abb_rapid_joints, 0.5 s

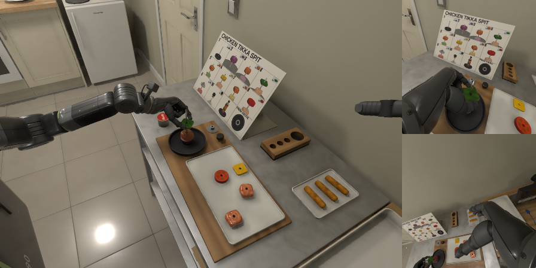R joints 91 56 -42 98 -98 90 -84, 505 -258 503, 28 77 -57, 81 -51 -29, 96, tips 15 -12 123, 21 106 124, 4 106 125, -13 107 122, -28 104 102. L joints 21 44 -21 107 36 -54 76, 546 247 124, 35 -61 -71, -87 -50 0, 23, tips 16 -20 124, 15 -73 126, 6 -44 69, -10 -41 61, -22 -40 55. Torso joints 389. Camera 189 -271 675, 45 55 -70, 78 -62 2
T_ROB_R: MoveAbsJ [90.7,56.2,-41.6,97.6,-98.1,89.6,-83.9], vmax, fine, tool0;
T_ROB_R: g_MoveTo 96.0;
T_ROB_R: Set_thumb [14.9,-11.9,123.1];
T_ROB_R: Set_index [21.1,105.6,124.2];
T_ROB_R: Set_middle [3.9,106.2,125.3];
T_ROB_R: Set_ring [-12.6,106.7,121.6];
T_ROB_R: Set_little [-28.1,104.3,102.2];
T_ROB_L: MoveAbsJ [21.3,44.2,-20.6,107.0,35.5,-53.6,76.3], vmax, fine, tool0;
T_ROB_L: g_MoveTo 22.9;
T_ROB_L: Set_thumb [15.8,-20.2,124.1];
T_ROB_L: Set_index [15.0,-72.6,125.6];
T_ROB_L: Set_middle [6.4,-43.5,68.7];
T_ROB_L: Set_ring [-9.8,-41.1,60.9];
T_ROB_L: Set_little [-21.6,-40.4,55.3];
Set_torso [388.7];

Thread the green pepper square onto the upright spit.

T_ROB_L: MoveAbsJ [17.9,42.4,-21.3,103.6,32.9,-48.1,75.1], vmax, fine, tool0;
T_ROB_L: g_MoveTo 21.5;
T_ROB_L: Set_index [15.0,-72.6,125.7];
T_ROB_L: Set_middle [6.3,-43.5,69.2];
T_ROB_L: Set_ring [-9.9,-40.5,61.1];
T_ROB_L: Set_little [-21.3,-40.4,55.2];
